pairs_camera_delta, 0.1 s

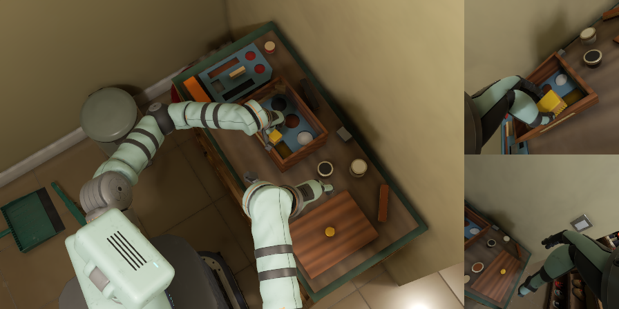R 161 96 1167, 8 32 95, 90 -43 6, 81, tips 13 -10 103, 18 89 104, 3 90 105. L 115 -65 1550, -7 44 89, -72 59 -35, 27, tips 13 -19 104, 17 -58 105, 3 -59 105. Base. Camera 1615, -8 -32 -95

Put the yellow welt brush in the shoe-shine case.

R: position x=-1 y=+0 z=+0 rotation rx=+0.1 ry=+0.0 rz=+0.0 | L: position x=+36 y=+12 z=-1 rotation rx=+0.6 ry=+2.6 rz=+8.1 grip=-14 thumb thumb_x=+1 thumb_y=-17 thumb_z=-5 index index_x=+0 index_y=+13 index_z=-3 middle middle_x=+0 middle_y=+7 middle_z=-2 | base forward=+0 left=+0 turn_left=+0.0
